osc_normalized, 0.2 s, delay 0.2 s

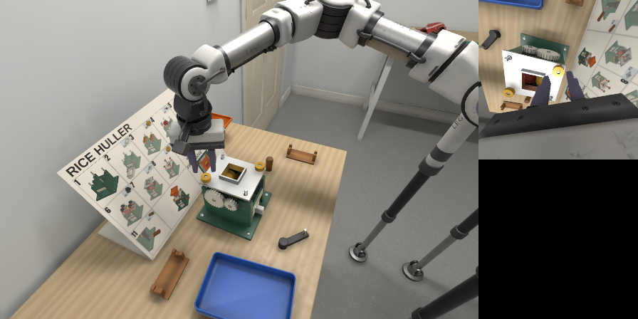R 803 31 191, -1 0 -100, 99 14 -1, 32. Base. Camera 669 437 614, 8 -71 -69, -100 -9 -2

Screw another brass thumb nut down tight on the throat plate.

[0.000, 0.000, 0.000, 0.000, 0.000, 0.000, 0.41, -0.027, -0.094, 0.000]
